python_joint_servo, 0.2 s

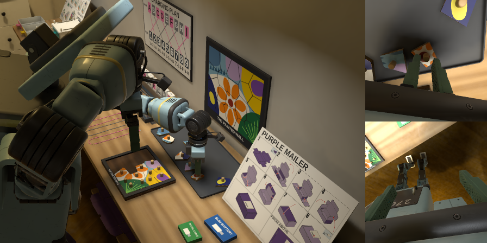R joints 3 136 58 123 147 -91 63, 256 -201 1294, 0 0 -100, 0 -100 0, 110. L joints 71 25 -65 82 58 -93 35, 519 154 849, 0 0 -100, -25 -97 0, 21. Torso joints 484. Base. Camera 188 -1056 1873, 19 82 -54, 97 -22 0
right.servo_j([0.055, 2.365, 1.021, 2.145, 2.566, -1.588, 1.101])
right.gripper.move(0.110)
left.servo_j([1.238, 0.439, -1.141, 1.423, 1.013, -1.615, 0.604])
left.gripper.move(0.021)
torso.move(0.484)
base.move(0.000, 0.000, 0.000)

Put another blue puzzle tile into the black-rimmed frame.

left.servo_j([1.222, 0.431, -1.148, 1.404, 1.000, -1.592, 0.597])
